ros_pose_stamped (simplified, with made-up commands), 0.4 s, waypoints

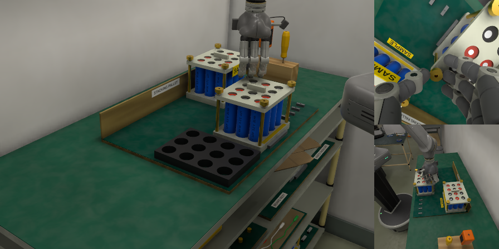R 606 41 176, 0 0 -100, -88 48 0, 22, tips 0 -24 176, 30 20 178, 0 21 178, -30 21 178. Base. Camera -394 843 623, 77 -45 -45, -50 -87 2
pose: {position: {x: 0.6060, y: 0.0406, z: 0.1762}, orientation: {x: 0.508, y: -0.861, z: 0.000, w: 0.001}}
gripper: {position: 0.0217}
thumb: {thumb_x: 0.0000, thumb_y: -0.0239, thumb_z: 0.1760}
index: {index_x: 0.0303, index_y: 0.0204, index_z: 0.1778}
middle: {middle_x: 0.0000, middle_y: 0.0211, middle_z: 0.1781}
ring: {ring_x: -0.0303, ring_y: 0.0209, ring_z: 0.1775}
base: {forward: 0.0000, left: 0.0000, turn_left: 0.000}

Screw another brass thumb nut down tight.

pose: {position: {x: 0.6059, y: 0.0405, z: 0.1768}, orientation: {x: 0.505, y: -0.863, z: -0.001, w: 0.000}}
gripper: {position: 0.0046}
thumb: {thumb_x: 0.0000, thumb_y: -0.0103, thumb_z: 0.1712}
index: {index_x: 0.0303, index_y: 0.0146, index_z: 0.1761}
middle: {middle_x: 0.0000, middle_y: 0.0129, middle_z: 0.1759}
ring: {ring_x: -0.0303, ring_y: 0.0152, ring_z: 0.1759}
base: {forward: 0.0002, left: 0.0000, turn_left: 0.000}
